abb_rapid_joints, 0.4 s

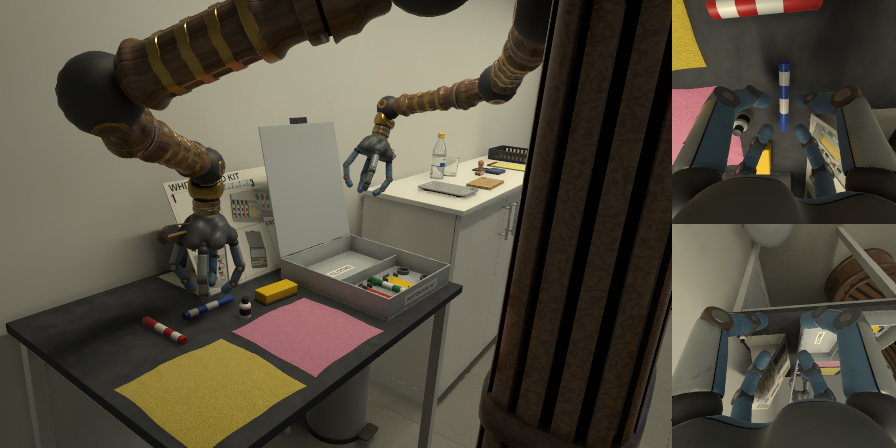R joints 67 72 -94 58 101 -80 -142, 691 -589 184, 2 41 -91, -64 70 30, 69, tips 0 -44 179, 45 0 179, 0 44 179, -44 0 178. L joints 34 69 -113 90 67 -68 -74, 646 107 62, 0 -1 -100, 75 66 0, 56, tips 0 38 179, 38 0 179, 0 -38 179, -38 0 179. Torso joints 529. Base. Camera -204 799 560, 56 -78 -30, -80 -60 6
T_ROB_R: MoveAbsJ [66.7,71.9,-93.7,57.7,101.0,-79.9,-141.7], vmax, fine, tool0;
T_ROB_R: g_MoveTo 69.0;
T_ROB_R: Set_thumb [0.0,-44.3,179.2];
T_ROB_R: Set_index [44.7,0.2,178.9];
T_ROB_R: Set_middle [0.3,44.3,178.7];
T_ROB_R: Set_ring [-44.4,0.2,178.5];
T_ROB_L: MoveAbsJ [33.6,68.9,-112.7,89.8,67.3,-68.3,-73.6], vmax, fine, tool0;
T_ROB_L: g_MoveTo 55.7;
T_ROB_L: Set_thumb [0.0,37.8,178.7];
T_ROB_L: Set_index [37.9,0.2,178.6];
T_ROB_L: Set_middle [-0.1,-37.5,178.9];
T_ROB_L: Set_ring [-37.6,-0.1,178.9];
Set_torso [529.3];
Set_base [0.0,0.0,0.0];

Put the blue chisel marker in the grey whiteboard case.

T_ROB_R: MoveAbsJ [66.0,72.0,-93.4,56.4,100.8,-80.4,-144.9], vmax, fine, tool0;
T_ROB_R: Set_thumb [0.0,-44.4,179.2];
T_ROB_R: Set_index [44.3,0.4,178.9];
T_ROB_R: Set_middle [0.4,44.4,178.6];
T_ROB_R: Set_ring [-44.5,0.2,178.4];
T_ROB_L: g_MoveTo 56.0;
T_ROB_L: Set_thumb [0.0,38.2,178.7];
T_ROB_L: Set_index [38.0,0.2,178.6];
T_ROB_L: Set_middle [-0.1,-37.6,178.8];
T_ROB_L: Set_ring [-37.7,-0.1,178.9];
